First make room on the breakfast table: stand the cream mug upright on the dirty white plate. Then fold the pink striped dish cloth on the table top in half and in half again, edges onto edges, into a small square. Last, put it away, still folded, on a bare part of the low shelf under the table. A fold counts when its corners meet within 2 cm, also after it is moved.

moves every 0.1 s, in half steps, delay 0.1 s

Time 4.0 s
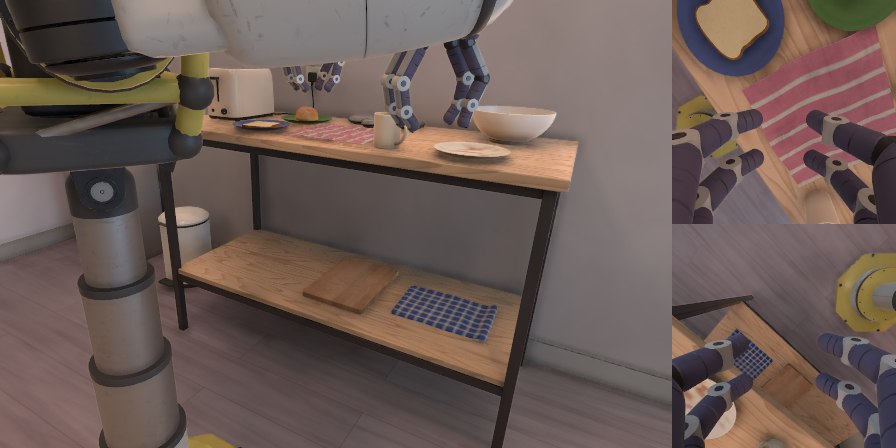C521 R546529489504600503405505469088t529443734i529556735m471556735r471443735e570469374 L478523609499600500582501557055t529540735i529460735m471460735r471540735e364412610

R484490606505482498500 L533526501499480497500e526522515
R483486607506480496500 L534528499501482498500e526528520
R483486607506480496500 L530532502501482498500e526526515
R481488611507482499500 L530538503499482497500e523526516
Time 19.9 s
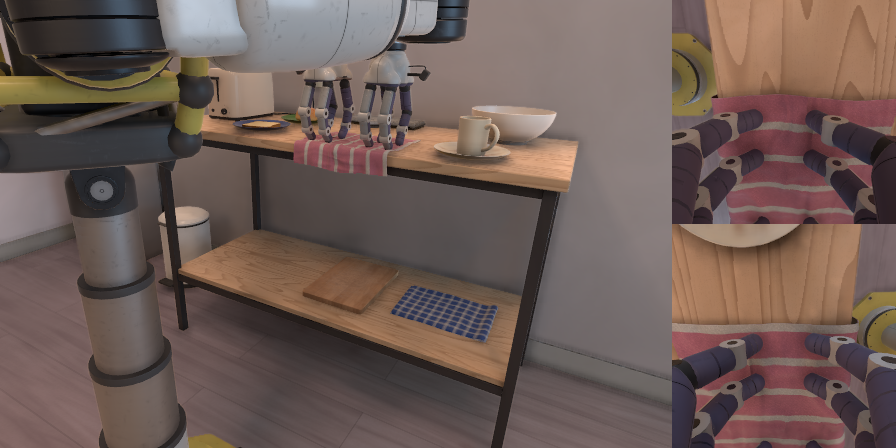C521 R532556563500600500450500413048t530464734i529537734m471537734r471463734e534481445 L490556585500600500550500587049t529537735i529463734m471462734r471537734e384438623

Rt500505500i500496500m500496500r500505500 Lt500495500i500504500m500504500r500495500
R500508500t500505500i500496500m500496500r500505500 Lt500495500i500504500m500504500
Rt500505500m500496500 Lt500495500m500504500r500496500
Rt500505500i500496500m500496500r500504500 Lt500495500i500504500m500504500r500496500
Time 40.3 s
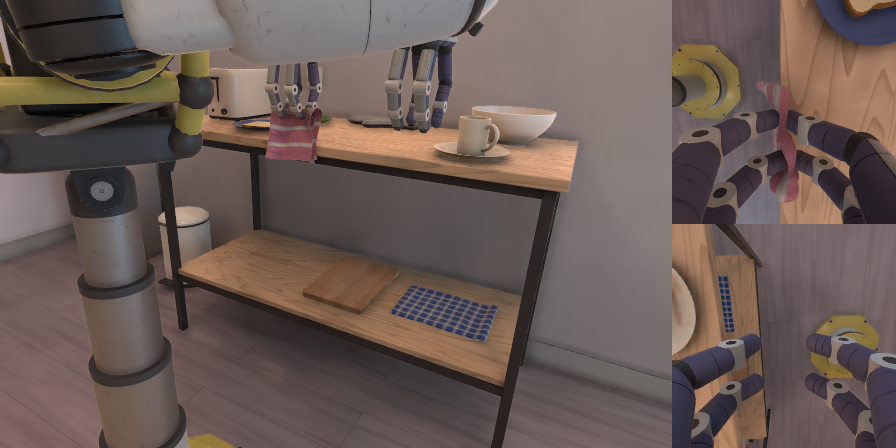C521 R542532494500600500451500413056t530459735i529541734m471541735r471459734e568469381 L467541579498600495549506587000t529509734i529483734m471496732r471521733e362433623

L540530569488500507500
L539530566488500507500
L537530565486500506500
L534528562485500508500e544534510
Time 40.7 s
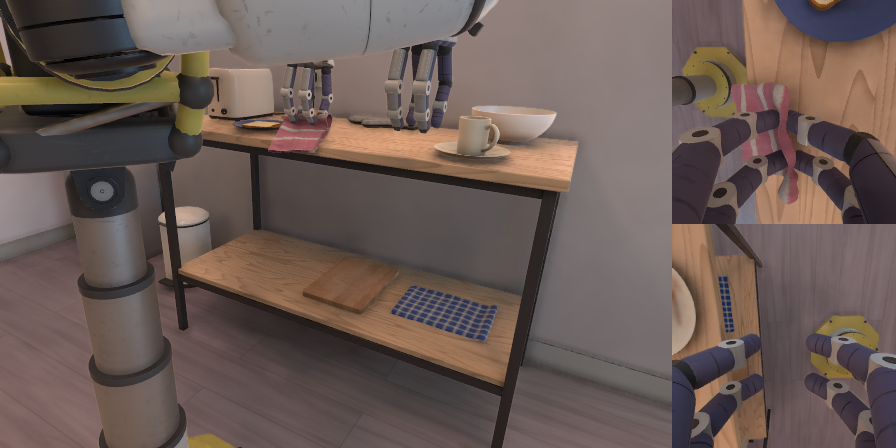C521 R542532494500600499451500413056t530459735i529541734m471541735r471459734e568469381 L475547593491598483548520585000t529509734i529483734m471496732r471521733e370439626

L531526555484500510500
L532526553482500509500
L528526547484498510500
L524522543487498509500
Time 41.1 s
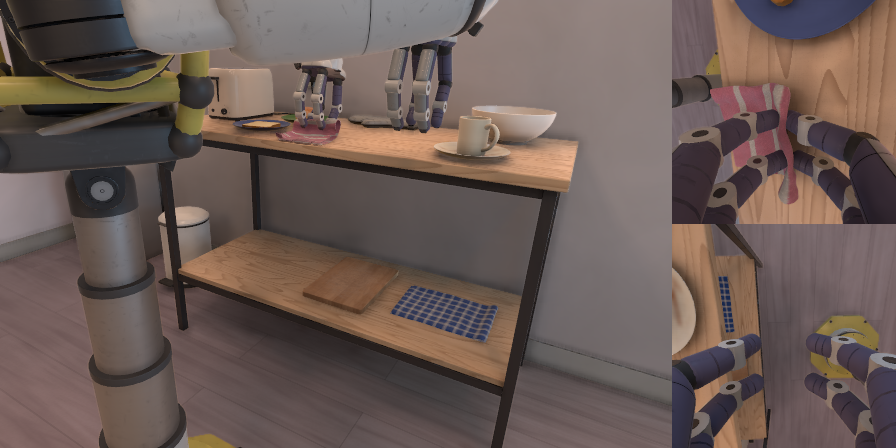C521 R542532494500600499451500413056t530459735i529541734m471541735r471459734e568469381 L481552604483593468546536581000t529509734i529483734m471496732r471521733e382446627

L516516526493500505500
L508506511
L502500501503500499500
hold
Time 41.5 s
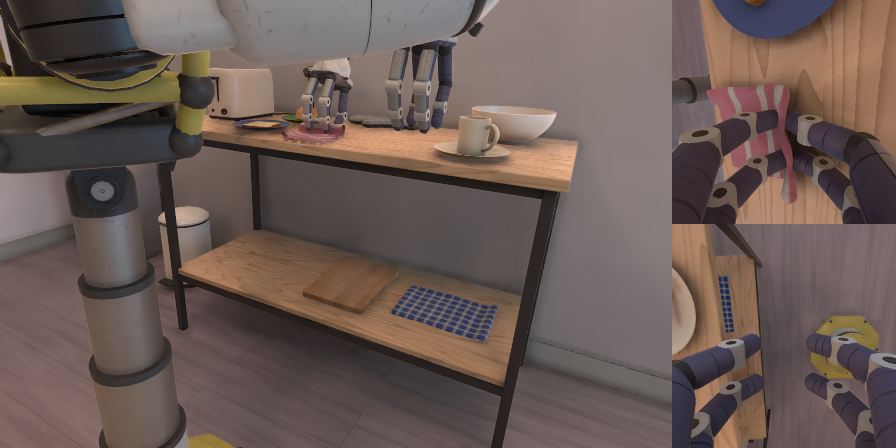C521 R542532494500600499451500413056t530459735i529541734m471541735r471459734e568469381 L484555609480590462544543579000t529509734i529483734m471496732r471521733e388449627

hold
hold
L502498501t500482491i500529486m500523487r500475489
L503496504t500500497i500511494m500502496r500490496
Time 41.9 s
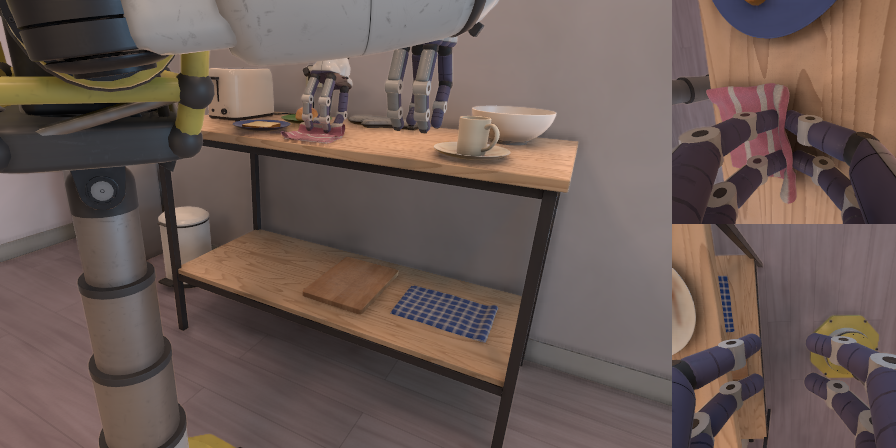C521 R542532494500600500451500413056t530459735i529541734m471541735r471459734e568470381 L484554609480591463544542579000t529509734i529483734m471496732r471521733e387448627

L502494505t500519500i500490499m500478501r500507500
L502492505t500524501i500481501m500470502r500514502
L504492506t500526502i500476503m500469503r500519503
L505494507t500512501i500487502m500484502r500511502
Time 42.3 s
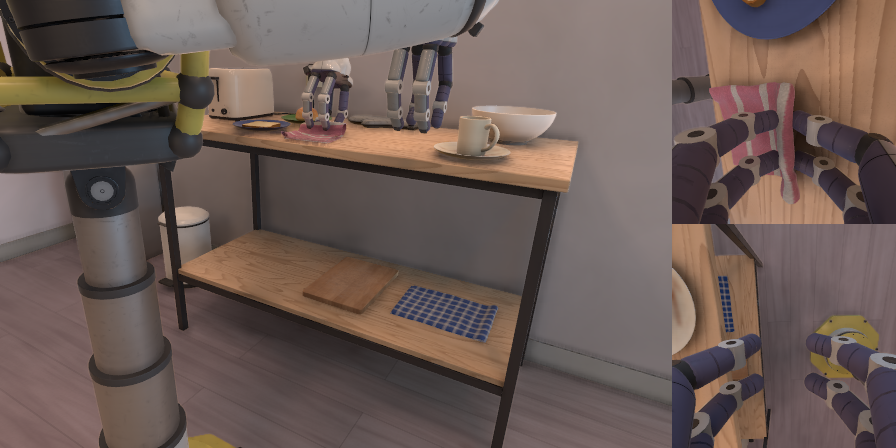C521 R542532494500600500451500413056t530459735i529541734m471541735r471459734e568470381 L484553610480591463544542579030t529529734i529473734m471474733r471528733e388448626

L510494516508500497500t500503501m500496501r500503501
L514492527517500493500t500499500i500501500e492488498
L515482528521500488500
L512474521522500486500
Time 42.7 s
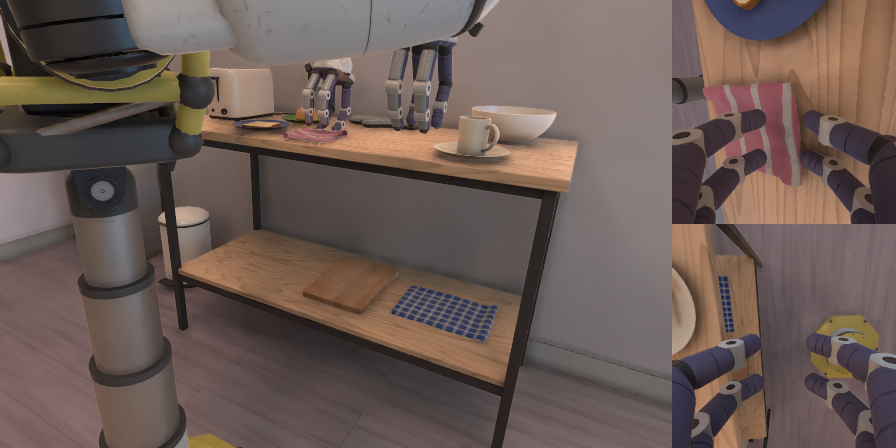C521 R542532494500600499451500413056t530459735i529541734m471541735r471459734e568469381 L487552614483594470545535582045t529535735i529465735m471465735r471535735e386446626

L501462503527500486500
L489456481530500484500
L476468453529500483500
L465490436525500486500e436472495
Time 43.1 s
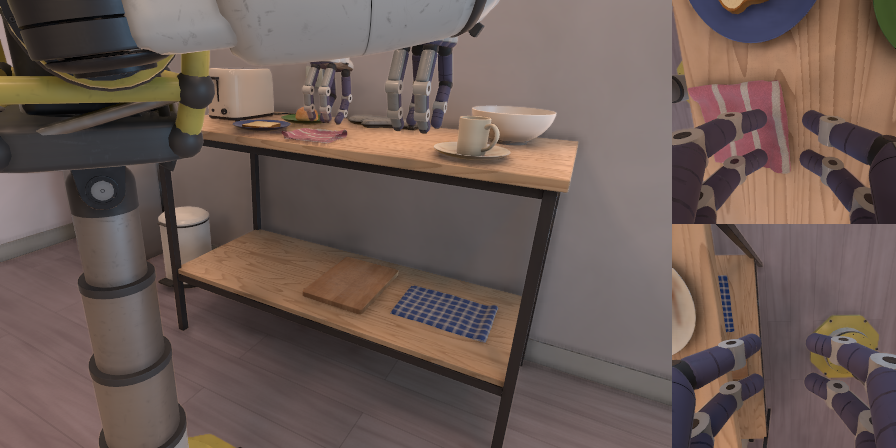C521 R542532494500600500451500413056t530459735i529541734m471541735r471459734e568470381 L487544614494599489548513587044t529535734i529465735m471465735r471535735e375436624

L467508441516500490500
L474510454509500495500
L486506475503502499500
hold
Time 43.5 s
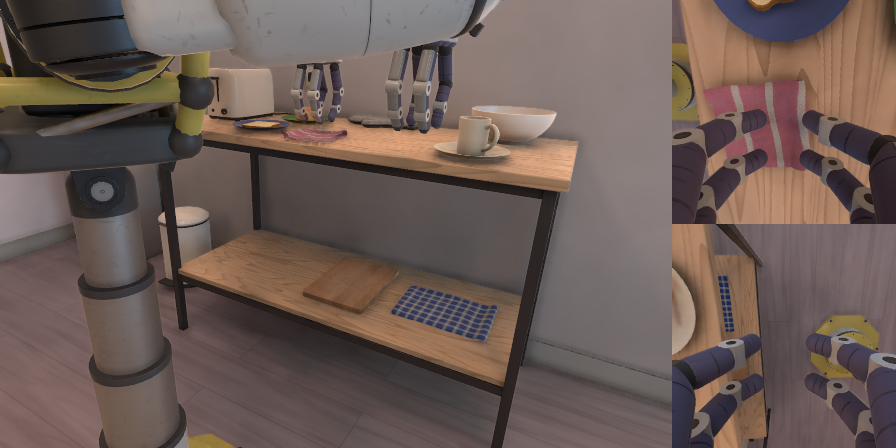C521 R542532494500600500451500413056t530459735i529541734m471541735r471459734e568470381 L481545603501600502548498588044t529535734i529465735m471465735r471535735e368433623

L502502501495500502500
L501502503
hold
L506506496500494500500
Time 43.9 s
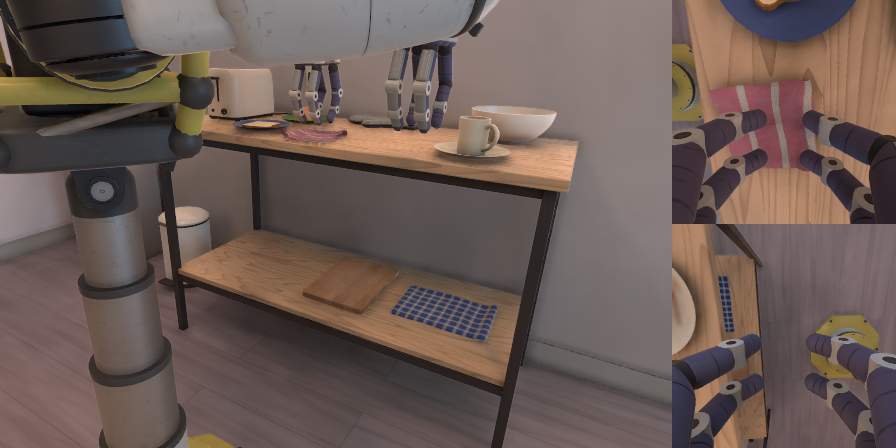C521 R542532494500600500451500413056t530459735i529541734m471541735r471459734e568470381 L481545603500600501548499587044t529535734i529465735m471465735r471535735e368434623

L512516493497488501500
L516526490497484501500
L518530491497482501500
L513532491497486501500
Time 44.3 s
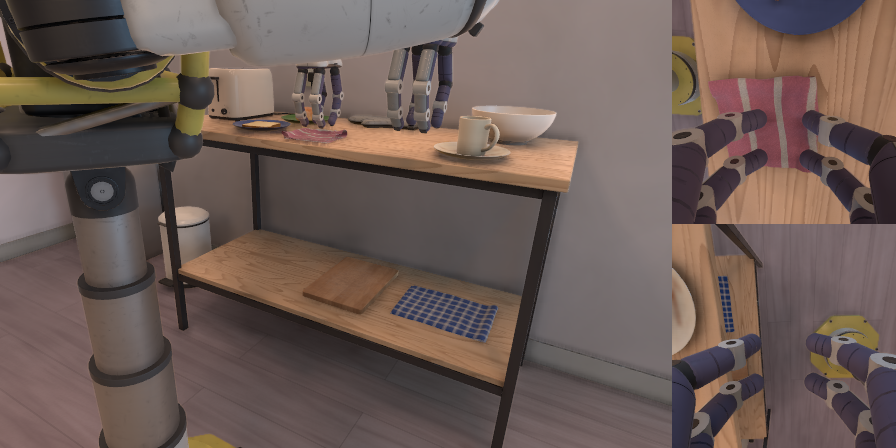C521 R542532494500600499451500413056t530459735i529541734m471541735r471459734e568470381 L483549602500600499540501591044t529535734i529465735m471465735r471535735e373433623

L507530495e511514505
L501526498
L497520501
L500510500
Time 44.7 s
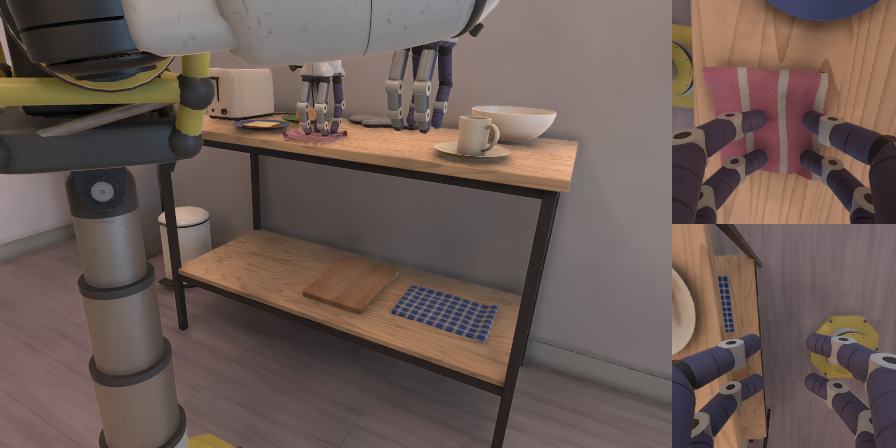C521 R542532494500600499451500413056t530459735i529541734m471541735r471459734e568470381 L485555601499600498536502593044t529535734i529465735m471465735r471534734e375435623

hold
Lr500501500
Lt501500500
Lt501496500i500505500m500506499r500496500
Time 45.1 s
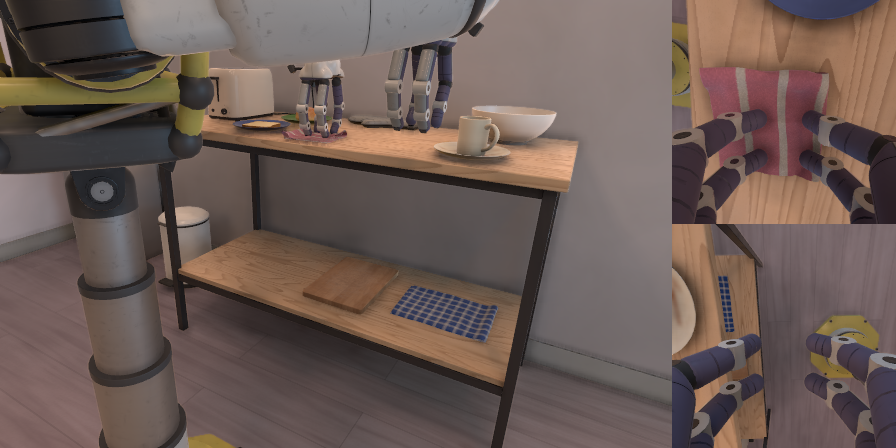C521 R542532494500600500451500413056t530459735i529541734m471541735r471459734e568470381 L485555601500600499536501593044t529535734i529465735m471465735r471535734e375435623

Lt500496500m500506500
Lt500496500i500505500
Lt500496500i500505500m500505500r500496500
Lt500496500i500505500m500505500r500496500
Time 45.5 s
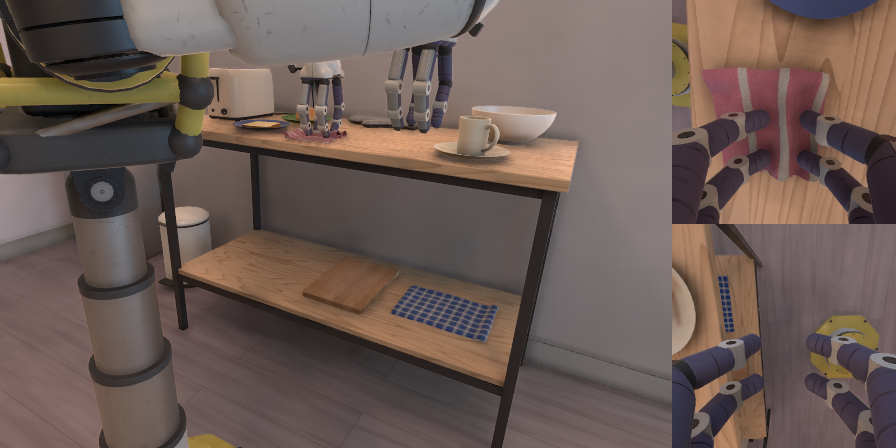C521 R542532494500600500451500413056t530459735i529541734m471541735r471459734e568470381 L485555601500600499536501593035t530531734i529470735m471471735r471530734e375435623

Lt500496500i500505500m500505500
Lt500496500i500505500m500505500r500496500
Lt500496501i500505500m500505500
Lt500496501i500505500m500505500r500497501
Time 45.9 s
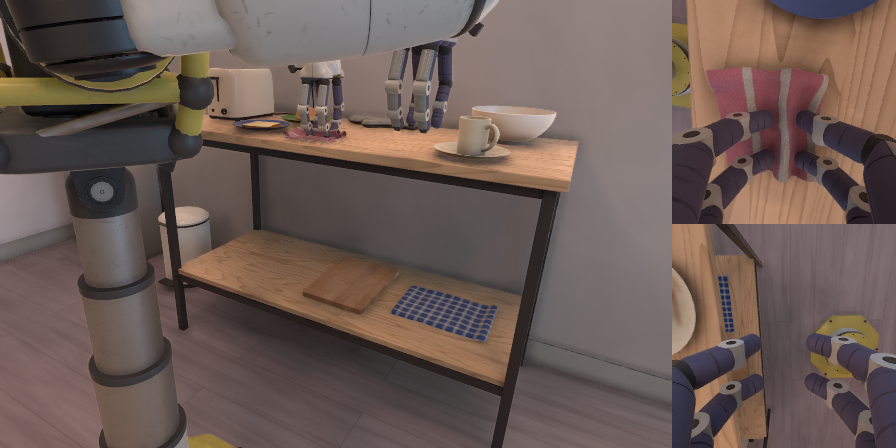C521 R542532494500600500451500413056t530459735i529541734m471541735r471459734e568470381 L485556601500600499536501593024t530526734i529476735m471477735r471526734e375435623

Lt500496500i500505500m500505500r500497501
Lt500494500i500505500m500505500r500496501
Lt500494500i500505500m500505500r500495500
Lt500495500i500505500m500505500r500495500
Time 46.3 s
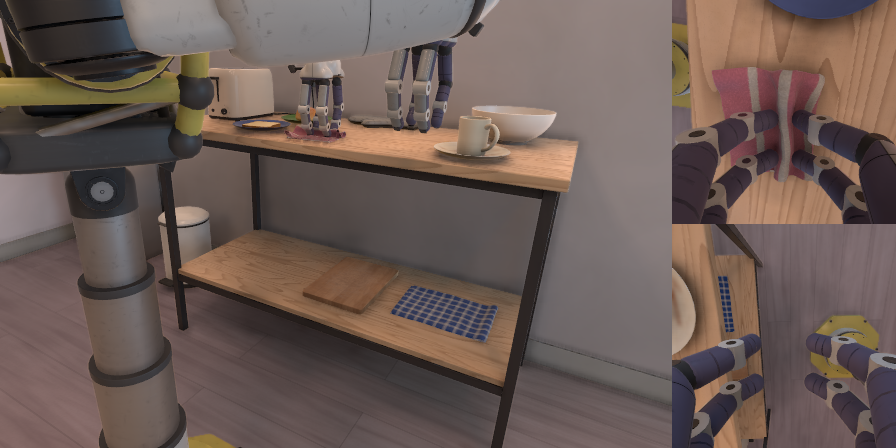C521 R542532494500600500451500413056t530459735i529541734m471541735r471459734e568470381 L485555601500600499536501593013t530520735i529481735m471482735r471522735e375435623

Lt500495500i500505500m500505500r500495500
Lt500495500i500505500m500505500r500495500
Lt500495500i500505500m500505500r500495500
Lt500495500i500506500m500506500r500495500
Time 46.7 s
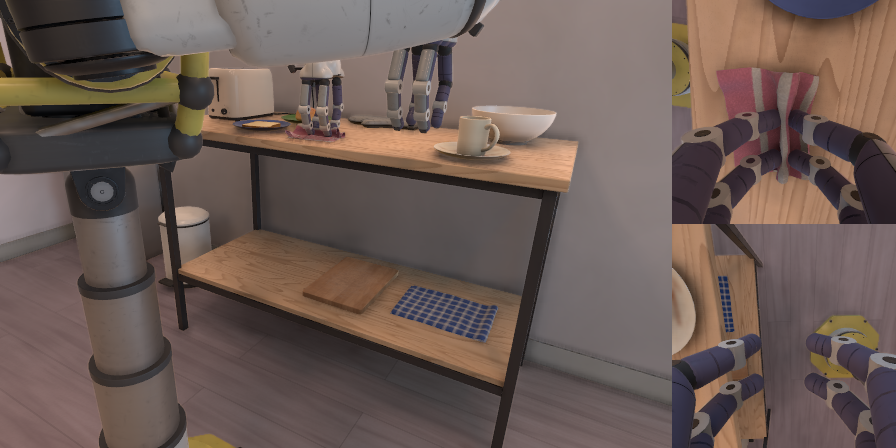C521 R542532494500600500451500413056t530459735i529541734m471541735r471459734e568470381 L485555601500600499536501593004t530515735i529485735m471486735r471518735e375435623

Lt500499500i500502500m500506500r500494500
Li500502499m500503499r500498499
Lt500489495i500516493m500515493r500486494
L500506500t500480491i500528487m500527486r500473487
Lt500474487i500537481m500535481r500464482
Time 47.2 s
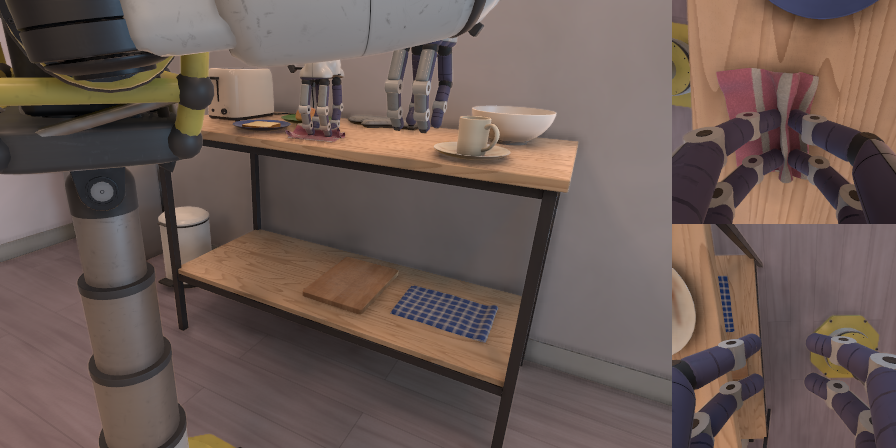C521 R542532494500600500451500413056t530459735i529541734m471541735r471459734e568470381 L485555601500600499536501593002t530514735i529486735m471489735r471517735e375435623

hold
hold
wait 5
L497482496500504500500
L495456493500508500500
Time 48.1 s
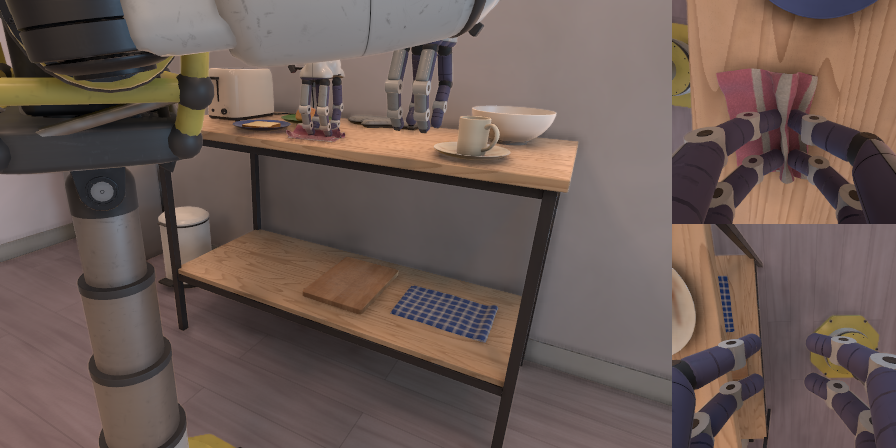C521 R542532494500600500451500413056t530459735i529541734m471541735r471459734e568470381 L485555601499600499536501593002t530514735i529487735m471489735r471517735e375435623

L492424489501514498500
L482408487503516499500e469474491
L460414487502514501500e448484497
L434434490501510503500e430496501
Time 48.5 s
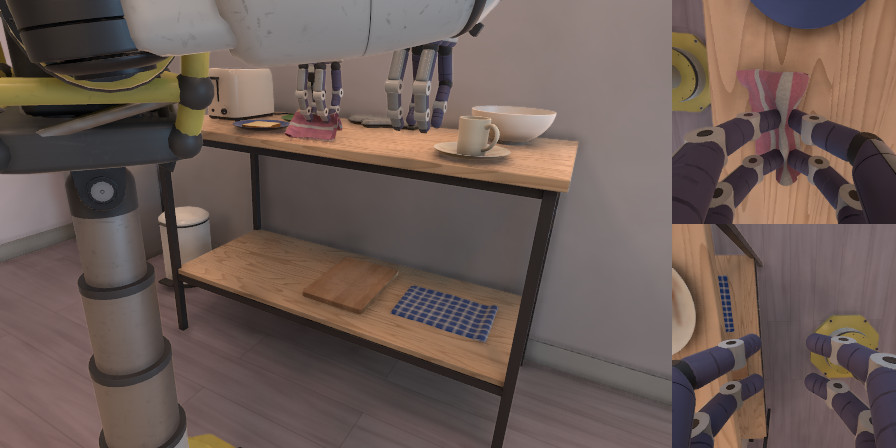C521 R542532494500600500451500413056t530459735i529541734m471541735r471459734e568469381 L482539598501600500545499589002t530514735i529487735m471489735r471517735e366430622

L408460492499506502500e410512507
L395482495e398528512
L390498497e397544514
L392502498e403554512
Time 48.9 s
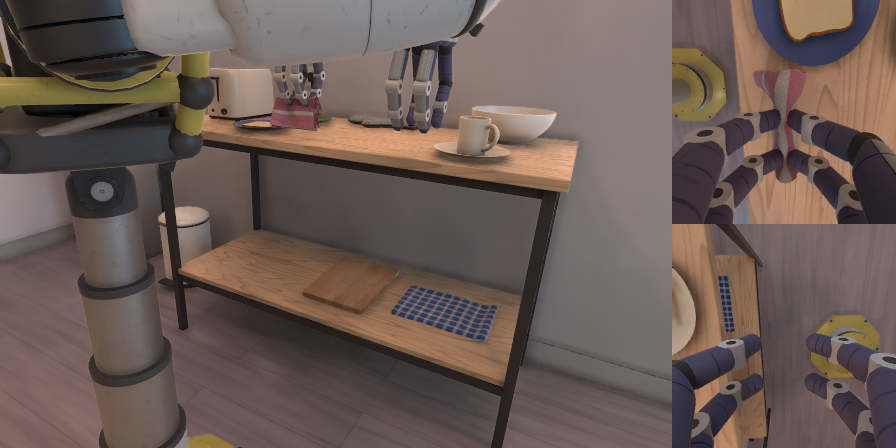C521 R542532494500600500451500413056t530459735i529541734m471541735r471459734e568470381 L463531597502600501549498587002t530514735i529487735m471489735r471517735e344436624

L391502495e402562510
L388500496e403572506
L388500496e409586504
L392500498e419598502
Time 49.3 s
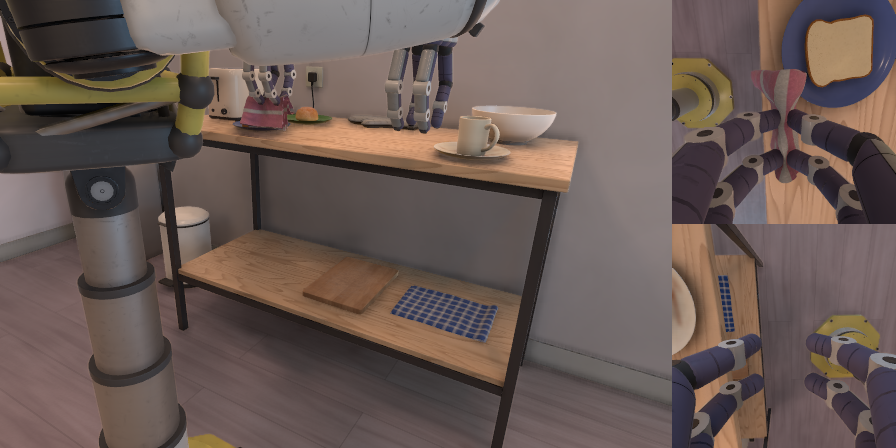C521 R542532494500600500451500413056t530459735i529541734m471541735r471459734e568470381 L440531596503600500549498587002t530514735i529487735m471489735r471517735e321454626

L394502497
L396504498
L402508501
L410512502
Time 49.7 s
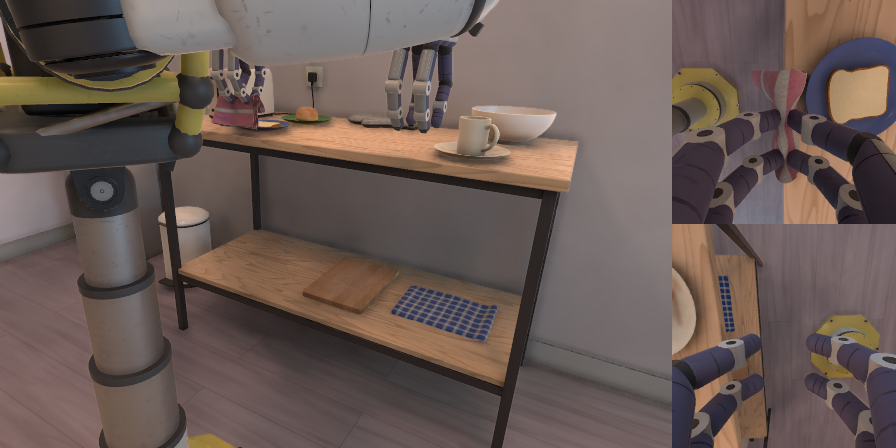C521 R542532494500600500451500413056t530459735i529541734m471541735r471459734e568470381 L418531595504600500549498587002t530514735i529487735m471489735r471517735e305485625

L423514502e471586486
L445512504
L462510504
L473508505
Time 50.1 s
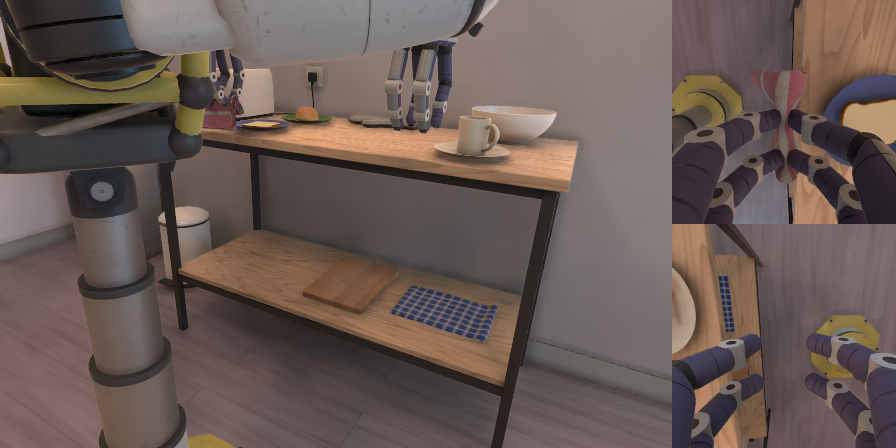C521 R542532494500600500451500413056t530459735i529541734m471541735r471459734e568470381 L405534596503600500549499587002t530514735i529487735m471489735r471517735e299503621

L477508506e490498493
L478508505e478496489
L476508504e478496487
L476508504e474502485
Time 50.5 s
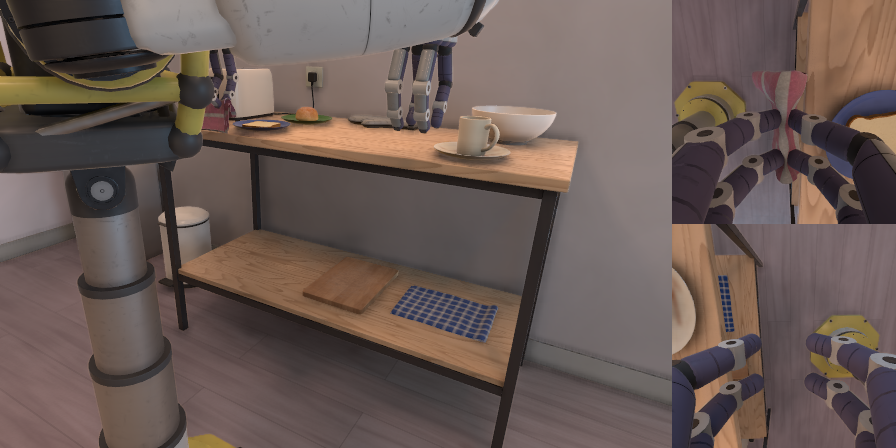C521 R542532494500600500451500413056t530459735i529541734m471541735r471459734e568470381 L400535597501600499549500587002t530514735i529487735m471489735r471517735e295504619

L476506504e472502484
L471510504e468506480
L463516506e460510472
L457520510e452516465
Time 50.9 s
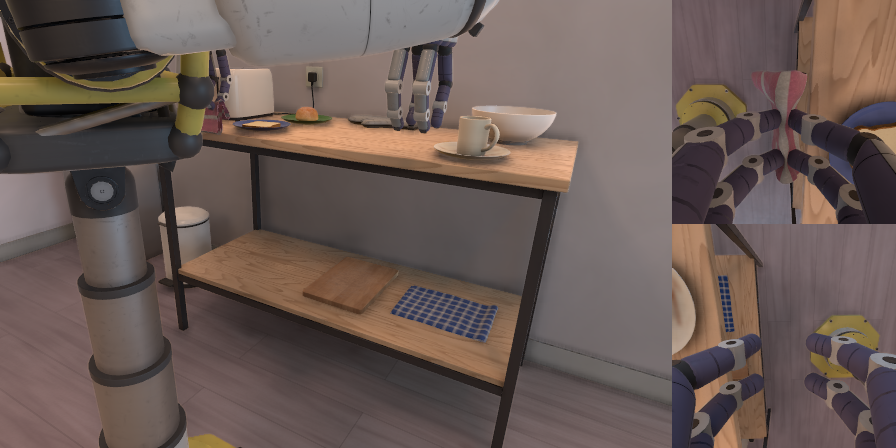C521 R542532494500600500451500413056t530459735i529541734m471541735r471459734e568470381 L394537598501600500549500587002t530514735i529487735m471489735r471517735e288506614

L457518510e453516464
L454520513e453518459
L436530517e434522439
L414544520e417534415
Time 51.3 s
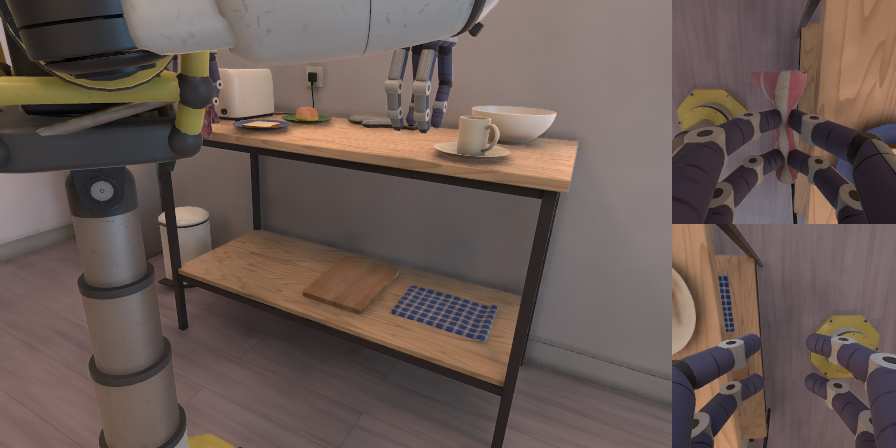C521 R542532494500600500451500413056t530459735i529541734m471541735r471459734e568470381 L384542600501600499549500587002t530514735i529487735m471489735r471517735e276511604

L405552520e414544399
L411558518e422550397
L420566512e434550398
L427576508e443548398
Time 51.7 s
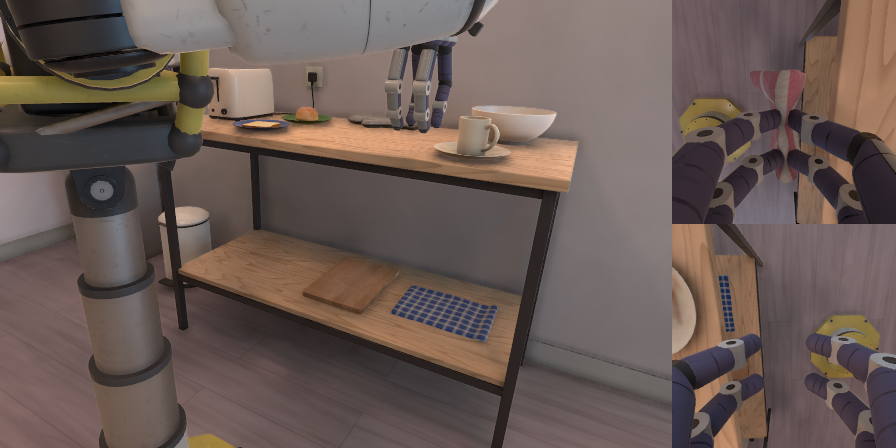C521 R542532494500600500451500413056t530459735i529541734m471541735r471459734e568470381 L365553604501600498549501587002t530514735i529487735m471489735r471517735e259521582

L436584504e449542399
L446590500e457536405
L453596497e464532406
L456596494e469526409
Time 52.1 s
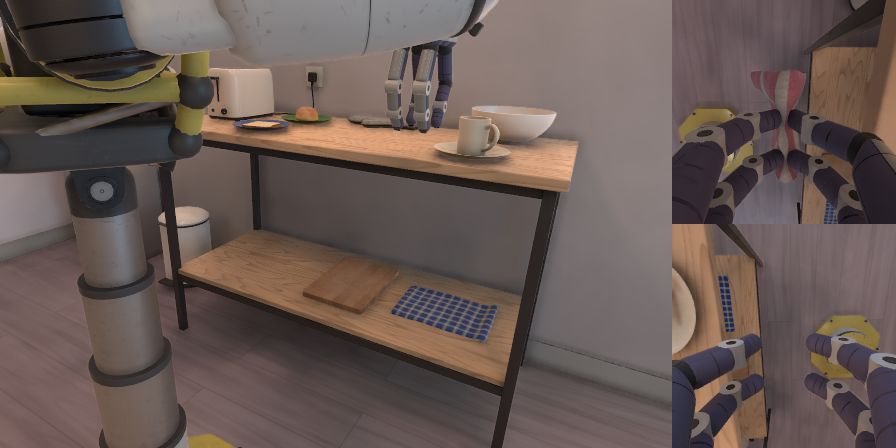C521 R542532494500600500451500413056t530459735i529541734m471541735r471459734e568470381 L352571605500600498549501587002t530514735i529487735m471489735r471516735e249529561

L456596494e482554406
L462586497e494570412
L470570497e499550430
L482546496e494520453
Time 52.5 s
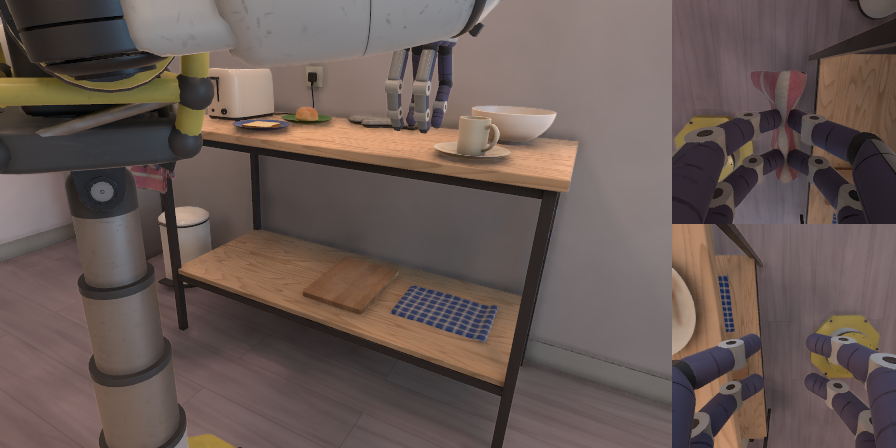C521 R542532494500600500451500413056t530459735i529541734m471541735r471459734e568470381 L343591605500600498549501587002t530514735i529487735m471489735r471516735e246539544

L493522496
L499508497
hold
hold
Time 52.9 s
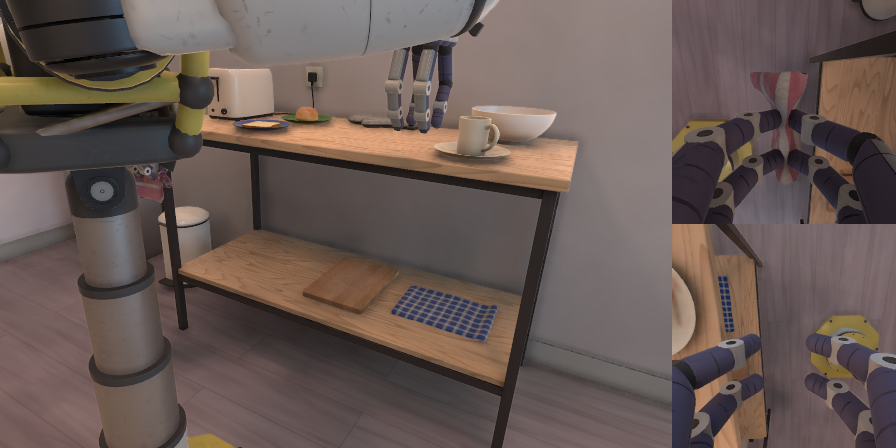C521 R542532494500600500451500413056t530459735i529541734m471541735r471459734e568470381 L341595604500600500549500587002t530514735i529487735m471489735r471516735e246540541

hold
hold
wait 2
L498506504
L498520508500498500500e504514493
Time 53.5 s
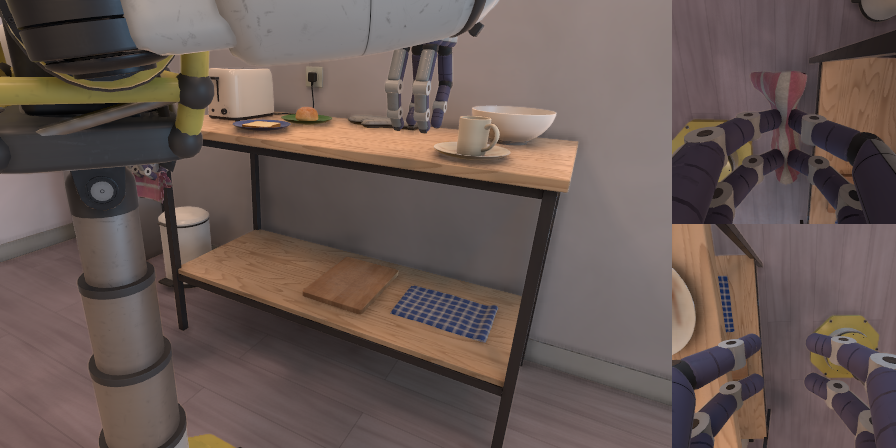C521 R542532494500600500451500413056t530459735i529541734m471541735r471459734e568470381 L341596604500600500549500587002t530514735i529487735m471489735r471516735e246540541

L496542513501494498500e507528481
L493562519502492496500e511542468
L490582520502492496500e516552459
L490602520504492497500e521564448
